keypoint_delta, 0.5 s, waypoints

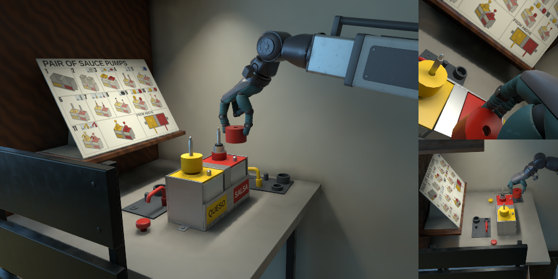R 64 158 834, 1 100 0, -73 0 68, 46, tips 15 15 122, 24 75 123, 6 76 123, -8 28 65, -17 31 57. Base. Camera 388, -1 22 98, 100 3 0

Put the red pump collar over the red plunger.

R461459575502501548496500458t502527493i498484497m500487496r500500499l501500501 B500500500
